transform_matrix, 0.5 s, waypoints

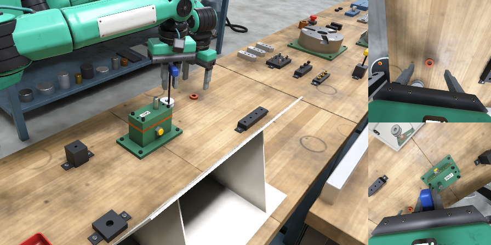R 631 187 169, 0 0 -100, -67 -74 0, 17. L 604 419 67, 0 0 -100, 97 -23 0, 80. Camera 985 -468 580, -34 74 -58, 88 46 7
right matrix: 0.741 -0.671 0.002 0.631 -0.671 -0.741 -0.001 0.187 0.002 0.000 -1.000 0.169; gripper: 0.017
left matrix: 0.235 0.972 0.003 0.604 0.972 -0.235 -0.001 0.419 0.000 0.004 -1.000 0.067; gripper: 0.080

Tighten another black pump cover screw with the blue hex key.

right matrix: 0.943 0.333 0.000 0.631 0.333 -0.943 0.000 0.189 0.000 0.000 -1.000 0.170; gripper: 0.000
left matrix: 0.235 0.972 0.003 0.604 0.972 -0.235 -0.001 0.419 -0.001 0.004 -1.000 0.067
